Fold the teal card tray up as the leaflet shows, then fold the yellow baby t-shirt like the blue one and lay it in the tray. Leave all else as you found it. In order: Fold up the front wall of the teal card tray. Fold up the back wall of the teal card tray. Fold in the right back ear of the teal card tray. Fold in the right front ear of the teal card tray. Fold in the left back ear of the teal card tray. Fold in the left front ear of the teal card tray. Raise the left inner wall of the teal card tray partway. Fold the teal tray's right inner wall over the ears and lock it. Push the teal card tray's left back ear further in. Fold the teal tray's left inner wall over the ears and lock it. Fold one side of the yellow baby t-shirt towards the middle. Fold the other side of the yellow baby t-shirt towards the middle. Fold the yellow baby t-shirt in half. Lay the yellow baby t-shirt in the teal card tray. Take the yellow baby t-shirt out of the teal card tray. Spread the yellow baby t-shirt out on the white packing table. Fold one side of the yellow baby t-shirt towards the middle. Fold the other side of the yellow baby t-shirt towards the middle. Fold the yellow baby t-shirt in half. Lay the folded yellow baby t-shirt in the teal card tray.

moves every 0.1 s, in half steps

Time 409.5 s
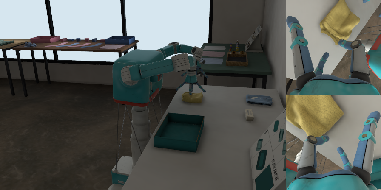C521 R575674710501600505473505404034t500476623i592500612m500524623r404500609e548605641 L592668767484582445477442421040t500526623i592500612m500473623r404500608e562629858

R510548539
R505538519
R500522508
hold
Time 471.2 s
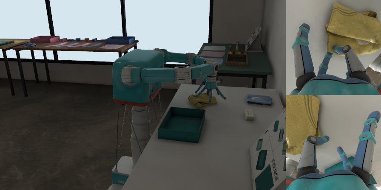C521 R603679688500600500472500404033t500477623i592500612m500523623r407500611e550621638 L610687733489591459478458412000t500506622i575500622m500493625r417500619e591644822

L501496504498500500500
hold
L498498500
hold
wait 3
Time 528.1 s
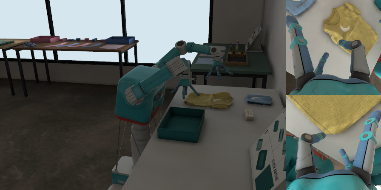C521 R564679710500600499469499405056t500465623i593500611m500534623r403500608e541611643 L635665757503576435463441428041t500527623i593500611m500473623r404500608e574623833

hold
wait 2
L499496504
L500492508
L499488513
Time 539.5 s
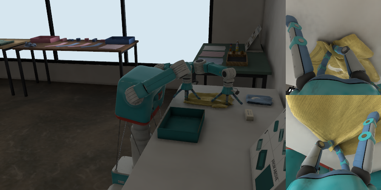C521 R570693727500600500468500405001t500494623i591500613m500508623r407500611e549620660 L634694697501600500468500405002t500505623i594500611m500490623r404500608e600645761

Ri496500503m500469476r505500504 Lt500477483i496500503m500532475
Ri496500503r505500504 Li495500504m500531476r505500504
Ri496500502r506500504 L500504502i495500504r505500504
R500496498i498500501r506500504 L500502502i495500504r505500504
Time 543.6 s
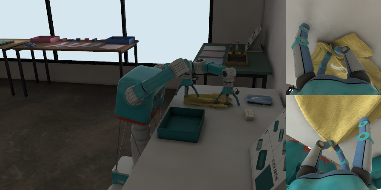C521 R568683719500600500468500405000t500494623i580500620m500508623r424500622e546615651 L634693697500600500468500405001t500505623i575500622m500491623r425500622e600645761

R504512524
R507510527
R507510527
R504510526
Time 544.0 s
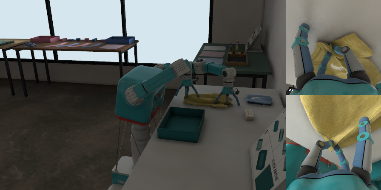C521 R570685724500600500468500405000t500494623i580500620m500508623r424500622e547617657 L634693697500600500468500405001t500505623i575500622m500491623r425500622e600645761

R503512520e503504522
R503512514
R503512512
R500514510
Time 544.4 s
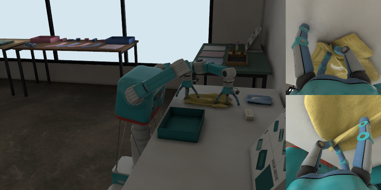C521 R571689728500600500468500405000t500494623i580500620m500508623r424500622e548618661 L634693697500600500468500405001t500505623i575500622m500491623r425500622e600645761

R500512510
R500512508
R500514506
R499512504
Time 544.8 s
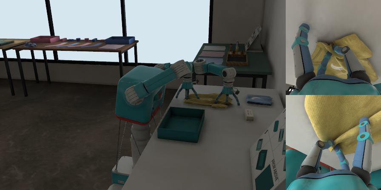C521 R571692729500600500468500405000t500494623i580500620m500508623r424500622e549620662 L634693697500600500468500405001t500505623i575500622m500491623r425500622e600645761

R499506502
R498502500
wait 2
Rt500518487i501500499m500473480r498500499
Rt500504495i508500495m500490492r490500495
R499500502t500486499i511500493m500511499r485500491
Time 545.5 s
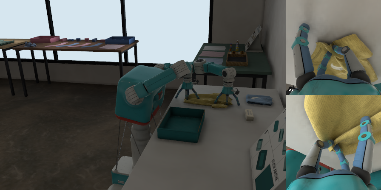C521 R571692729500600500468500405001t500492622i583500618m500507621r419500619e549621663 L634693697500600500468500405001t500505623i575500622m500491623r425500622e600645761

R499500504t500481500i511500492m500519501r485500490
Rt500480501i509500493m500523502r488500491
R499498502t500489501i507500494m500521502
Ri505500496m500517502
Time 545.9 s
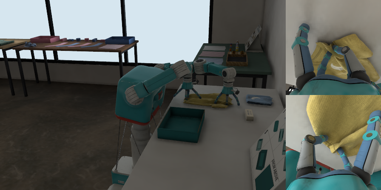C521 R571693730500600500468500405040t500473623i594500610m500526621r405500609e550621663 L634693697500600500468500405001t500505623i575500622m500491623r425500622e600645761

R499500502m500512502
Rt500504499i501500500m500496500
R500498502t500512496i496500503m500479494r502500502
Rt500519491i495500504m500468486r505500504
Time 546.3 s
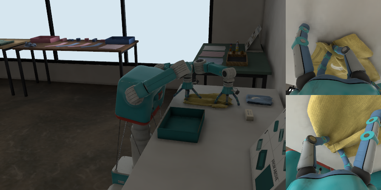C521 R571693730500600500468500405026t500481620i593500611m500520620r405500610e550621664 L634693697500600500468500405001t500505623i575500622m500491623r425500622e600645761

R498500500t500517491i494500505m500472486r507500505
Rt500507498i496500503m500488496r506500504
Rt500499503i497500502m500502504r505500504
Rt500498503i497500502m500505505r506500504
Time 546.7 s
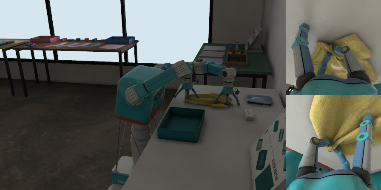C521 R571693730500600500468500405005t500489618i585500617m500507616r412500615e550621663 L634693697500600500468500405001t500505623i575500622m500491623r425500622e600645761

Rt500498503m500505505
Rt500500502i501500499m500503504
Rt500501502i504500497r503500501
Ri506500496m500501502r501500500
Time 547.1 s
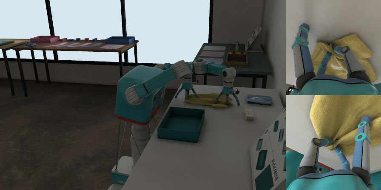C521 R571693730500600500468500405007t500488621i583500619m500509619r418500619e550621663 L634693697500600500468500405001t500505623i575500622m500491623r425500622e600645761

Rt500500501i508500495m500503502r497500498
R498500500t500499501i507500494m500503502r494500497
Ri506500495r494500496
Ri505500496m500504502r495500497
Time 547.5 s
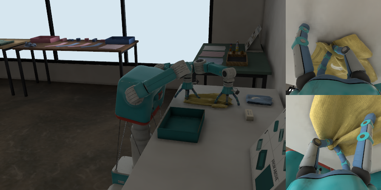C521 R571693730500600500468500405008t500488622i588500615m500509620r413500615e550621663 L634693697500600500468500405001t500505623i575500622m500491623r425500622e600645761

Rt500499501i506500496r496500497
Rr496500497
Ri504500496m500504503r497500498
Ri502500498r497500498
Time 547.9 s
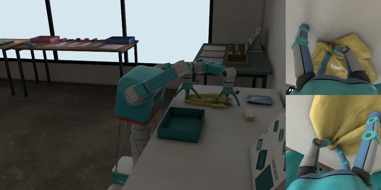C521 R571693730500600500468500405008t500488622i593500611m500510620r408500612e550621663 L634693697500600500468500405001t500505623i575500622m500491623r425500622e600645761

R498498500t500497501m500505503
R500494500t500492501i502500499m500510503r499500499
R500490500t500486501i503500498m500516503r498500498
R498488500t500486500m500517502r497500497
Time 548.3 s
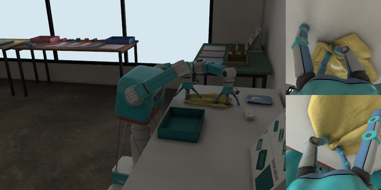C521 R571692730500600500468500405028t500478623i596500609m500519623r407500612e549621663 L634693697500600500468500405001t500505623i575500622m500491623r425500622e600645761

R498486500i501500499m500514501
R498484499m500510500
R499482496m500504500
R499482494i502500498m500501500
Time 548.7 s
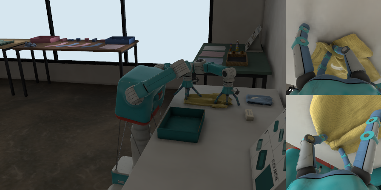C521 R571689729500600500468500405045t500471623i595500610m500530623r407500611e549619663 L634693697500600500468500405001t500505623i575500622m500491623r425500622e600645761

R498482492i502500498m500499500
R496482493
R496484493m500499500
R496486493
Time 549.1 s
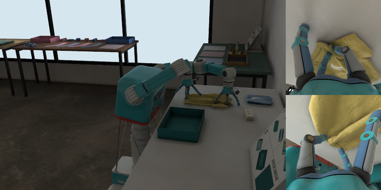C521 R571686728500600500468500405044t500471623i595500610m500529623r407500611e548618661 L634693697500600500468500405001t500505623i575500622m500491623r425500622e600645761

R496486491
R496486491
R498488492
R499492496
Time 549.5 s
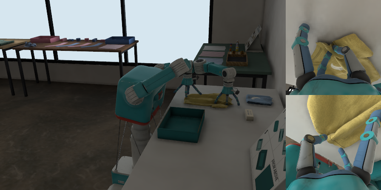C521 R571684726500600500468500405044t500471623i595500610m500529623r407500611e547617659 L634693697500600500468500405001t500505623i575500622m500491623r425500622e600645761

hold
hold
R494506493t500502499m500497499
R490516486t500505498i500500499m500491497r499500499
R490520486t500502500i502500498m500497499r497500497
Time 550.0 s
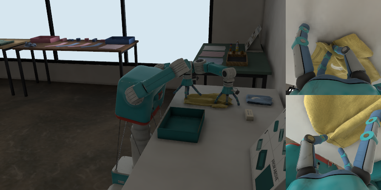C521 R570685725500600500468500405042t500472622i594500610m500527623r407500611e547617657 L634693697500600500468500405001t500505623i575500622m500491623r425500622e600645761

R491518490t500504499i501500499m500494498r499500499
R495516495t500498502i503500497m500504502r497500497
R497516497t500497501
R498516500t500497501
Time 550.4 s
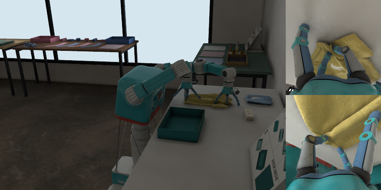C521 R569690723500600500468500405038t500474623i593500611m500525623r408500612e548618656 L634693697500600500468500405001t500505623i575500622m500491623r425500622e600645761

R498514500
R498508500
Rm500501500
R498498500
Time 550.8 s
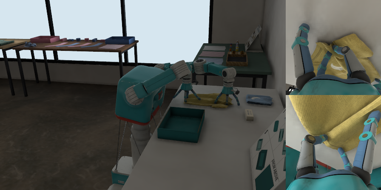C521 R569692723500600500468500405042t500472623i593500612m500528623r408500612e549619656 L634693697500600500468500405001t500505623i575500622m500491623r425500622e600645761

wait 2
R498500500
R498502500
R498504500
R498504500
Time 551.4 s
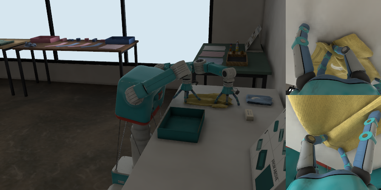C521 R569693723500600500468500405042t500472623i593500612m500528623r408500612e549620656 L634693697500600500468500405001t500505623i575500622m500491623r425500622e600645761

R498504500
hold
hold
R498504499t500499501
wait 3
Rt500504500m500495500
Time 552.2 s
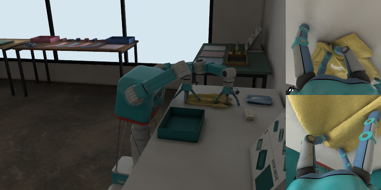C521 R569693723500600500468501405041t500473623i593500612m500528623r408500612e549620656 L634693697500600500468500405001t500505623i575500622m500491623r425500622e600645761

hold
Rt500504500m500495500
Rt500504501m500495500
Rm500495500
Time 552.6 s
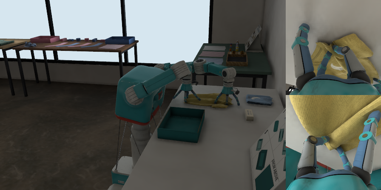C521 R569693723500600500468500405030t500478623i593500612m500522623r408500612e549620656 L634693697500600500468500405001t500505623i575500622m500491623r425500622e600645761

Rt500504500m500495500
Rt500504500m500495500
Rt500504500m500495500
Rt500504501m500495500
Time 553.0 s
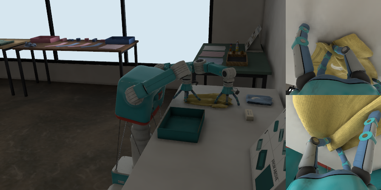C521 R569693723500600500468500405019t500484622i593500612m500516623r408500612e549620656 L634693697500600500468500405001t500505623i575500622m500491623r425500622e600645761

Rt500503501m500495500
Rt500504501m500495500
Rt500504501m500495500
Rt500504500m500494500
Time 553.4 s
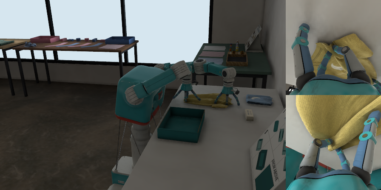C521 R569693723500600500468500405010t500489623i593500612m500512624r408500612e549620656 L634693697500600500468500405001t500505623i575500622m500491623r425500622e600645761

R498504499t500501500m500494499
Rt500499500m500493499
R498504499t500501500m500496499
Rt500509496i502500498m500486492r497500497
Rt500518490i500500499m500475483r499500500
R498502500t500523484i497500502m500469474r502500502
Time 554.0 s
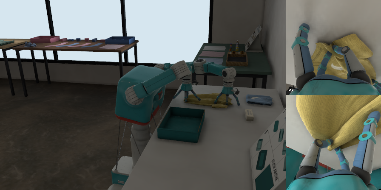C521 R569693723500600500468500405004t500490623i592500613m500508623r408500612e549620656 L634693697500600500468500405001t500505623i575500622m500491623r425500622e600645761

Rt500522485i496500503m500470475r504500503
R496504499i497500502r505500504
Ri498500501r505500504
Rr504500503
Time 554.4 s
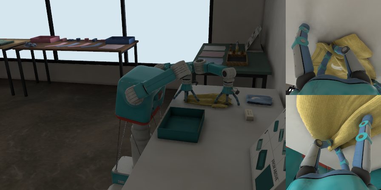C521 R569693722500600500468500405003t500491622i584500618m500507623r412500616e549620656 L634693697500600500468500405001t500505623i575500622m500491623r425500622e600645761

R498502499
R497504497i502500499
hold
hold
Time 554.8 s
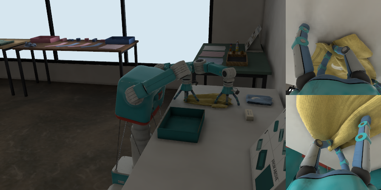C521 R569693722500600500468500405003t500491622i583500619m500507623r415500617e549620655 L634693697500600500468500405001t500505623i575500622m500491623r425500622e600645761

hold
R497502497
R497504497
R497504497
hold
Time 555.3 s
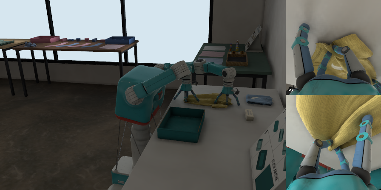C521 R568693722500600500468500405003t500491622i584500618m500507623r415500617e549619655 L634693697500600500468500405001t500505623i575500622m500491623r425500622e600645761

hold
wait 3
R494484493499498502500 L502482510498500499500
R491462490 L504464517495498497500
R492446492500496500500 L503448520493496496500
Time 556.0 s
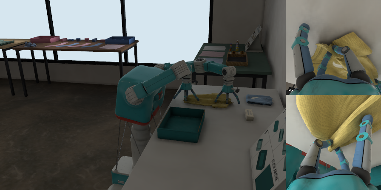C521 R568690721499600500469499405003t500491622i584500618m500507623r415500617e548618654 L635690699501600498469499405001t500505623i575500622m500491623r425500622e601643764

R493442496498492499500 L500444516493494496500
R495440497498492500500 L502440516493492496500
R496438499498492500500 L502438516493492496500
R495434497498492500500 L502434518490492494500
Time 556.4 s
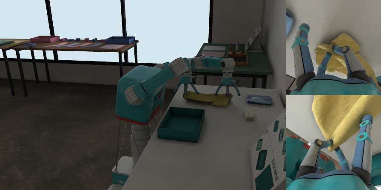C521 R567677720499600499475499403003t500491622i584500618m500507623r415500617e545613652 L635678702505600493474494404000t500505623i575500622m500491623r425500622e601637770

R496428499496492501500 L501428518490492494500
R494424501496492501500 L501422520488492495500
R495420503496492501500 L501418522488492493500
R494418501496492501500 L502418524488490493500
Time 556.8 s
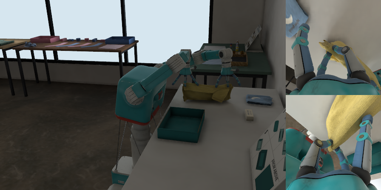C521 R566661720499600496481496402003t500491622i584500618m500507623r415500617e541608653 L636662706510598485479487403000t500505623i575500622m500491623r425500622e600630777

R496418499496492501500 L501418522486490495500
R497422497496490499500e477472514 L501424520486490495500
R497426495494490500500 L501426518489490497500
R497428488494488501500 L501428518487490497500
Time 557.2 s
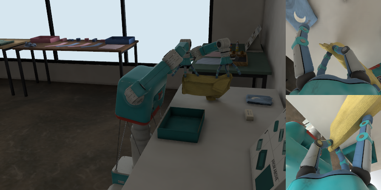C521 R565645719499600493488493401003t500491622i584500618m500507623r415500617e537602657 L637645711515596477486479403000t500505623i575500622m500491623r425500622e597623782

R500432484494486501500 L502432518487488497500
R505436480492486500500 L507436519485488500500
R505440480492486500500 L507440519485488500500
R507448480492484500500 L507446519485486500500
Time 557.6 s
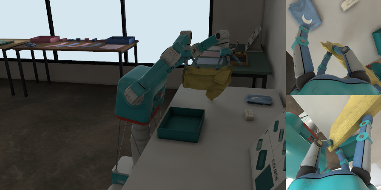C521 R566633715499599489497489401003t500491622i584500618m500507623r415500617e534599659 L638633714518593469493470405000t500505623i575500622m500491623r425500622e595619785

R509458479490484500500e484486517 L507456519488484501500
R509468479492484500500t500520486m500471476e480482511 L506468517488486503500
R509474477491484498500e486488503 L507476519490486502500
R511480477493484498500e494494500 L508480516492486502500
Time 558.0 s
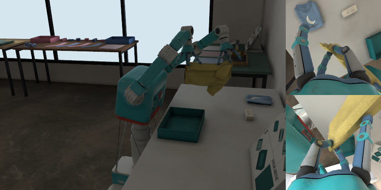C521 R568624709502598482511482402002t500491622i584500618m500507622r415500617e531597661 L640625718521590462505460408000t500505623i575500622m500491623r425500622e594617788

R513484478494484500500e492494500 L508482516493486504500
R515484476494484500500e490490500 L506484517493484504500
R515484478493484498500e490492500 L506486517493484504500
R517488477493482498500e493494498 L506488517495486503500
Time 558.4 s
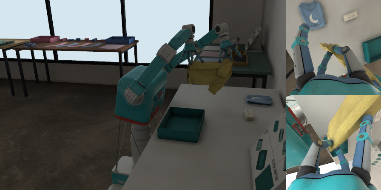C521 R572621704505598478522478405002t500492622i584500618m500507622r415500617e529595661 L642622722523589460516456412000t500505623i575500622m500491623r425500622e594616790

R518490475493482498500e497496495 L508490516495486505500
R518490475493482498500 L506490517495484505500
R520492474493482498500 L506492517495482503500
R523492476493482498500 L506492517495482503500
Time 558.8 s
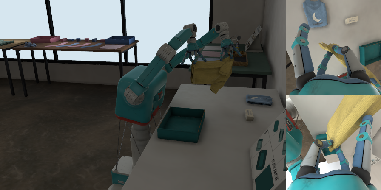C521 R576620699510596475534473410002t500492622i584500618m500507622r415500617e529595660 L644620725524588459528453416000t500505623i575500622m500491623r425500622e593616792

R524494473493482498500 L506494517497482505500
R526496473493480498500 L506494517497480505500
R528496472495478497500 L506494517497480505500
R530494472495478497500 L506494517499480504500
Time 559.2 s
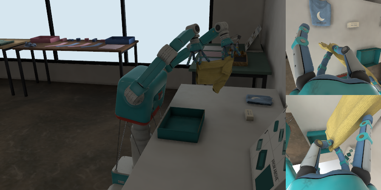C521 R582620693514595472545469416002t500492622i584500618m500507622r415500617e530596657 L645620728526588460540452422000t500505623i575500622m500491623r425500622e593615794

R532494471495480495500 L506492517499480504500
R536496470495480495500 L506492515499478504500
R536496472493478498500 L504494516501478504500
R539496474495478497500 L503496514501478504500
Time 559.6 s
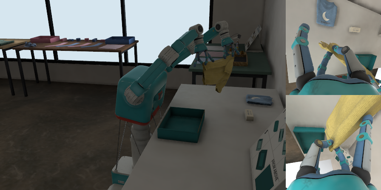C521 R591619686522593472558464427002t500492622i584500618m500507622r415500617e532598655 L647619732529589465555454430000t500505623i575500622m500491623r425500622e592614794

R539496474495478495500 L505496513500480502500
R539496474495478495500 L505496513499480502500
R539496474495478495500 L503496512498478500500
R541496475497480495500 L502498510498478499500
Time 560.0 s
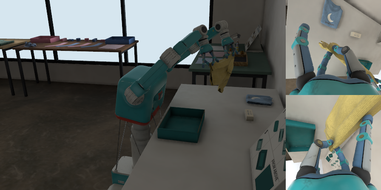C521 R600619681530592473568460439002t500492622i585500618m500507622r415500617e534600653 L649619735533589469566455440000t500505623i575500622m500491623r425500622e592614795

R541498475497480495500 L502498510497480497500
R546498476495478495500 L504498509497480497500
R548498478494478493500 L504498507499478496500
R548500478496478493500 L503498505499478496500
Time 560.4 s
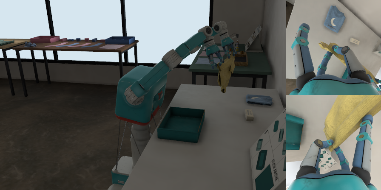C521 R611619676537589475575455451002t500492622i585500618m500507622r415500617e537603652 L650619737540588473574452452000t500505623i575500622m500491623r425500622e591614797

R548500478497478495500 L503498503497478497500
R547500480497480495500 L503500503497480497500
R545500482497480495500 L503500503500482498500
R541500483497482497500 L503500503501482498500
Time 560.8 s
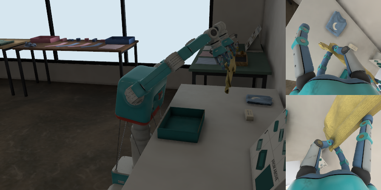C521 R621620671544587480580451464002t500492622i585500618m500507622r415500617e540607654 L651620737545587478579450464000t500505623i575500622m500492623r425500622e591613798

R538500486499486496500 L502502501501484498500
R532504490500488498500 L502506501500488500500
R526508489500488500500 L502508500500490500500
R523514492500490500500 L502514500500490500500
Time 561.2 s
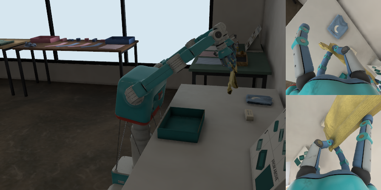C521 R629621668547587484582451472002t500492622i585500618m500507622r415500617e544611659 L652621738548586483582450472000t500505623i575500622m500492623r425500622e591613797

R519514495500492498500 L500516498500492500500
R512508497 L498508500
L498500500
hold
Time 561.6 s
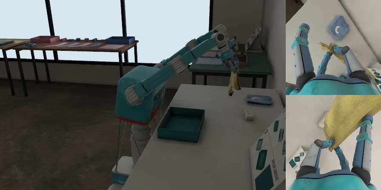C521 R632624668548587486583450475002t500492622i585500618m500507622r415500617e545613660 L653624737548586485583450475000t500505623i575500622m500492623r425500622e592614797

hold
hold
hold
hold
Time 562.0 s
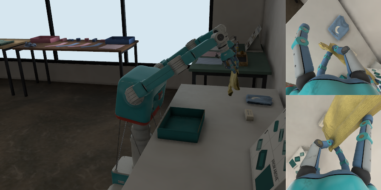C521 R632624668548587486583450475002t500492622i585500618m500507622r415500617e545613660 L653624737548586485583450475000t500505623i575500622m500492623r425500622e592614797

hold
hold
R496504501 L497504503
R494514501 L495514503e499500513
